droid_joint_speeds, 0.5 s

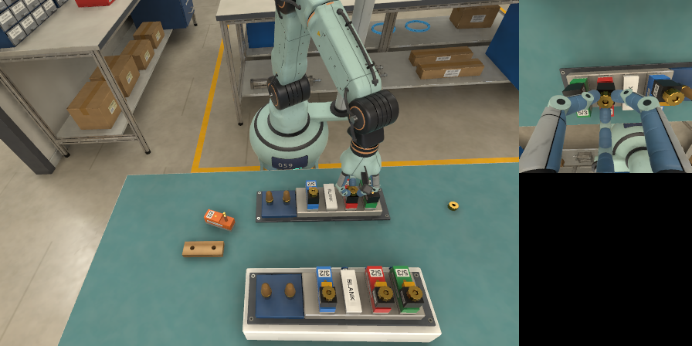R joints -24 2 109 -5 58 149, 369 157 111, 0 0 -100, -54 -84 -1, 20, tips 0 -18 146, 15 9 147, -16 9 146. Torso joints 157. Base. Camera 857 -22 758, -65 -8 -76, -3 100 -8

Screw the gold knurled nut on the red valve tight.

[0.00, 0.01, -0.01, 0.01, 0.01, -0.99, 0.81, 0.000, -0.010, 0.002, 0.015, 0.009, 0.002, -0.013, 0.007, 0.002, 0.000, 0.000, 0.000, 0.000]
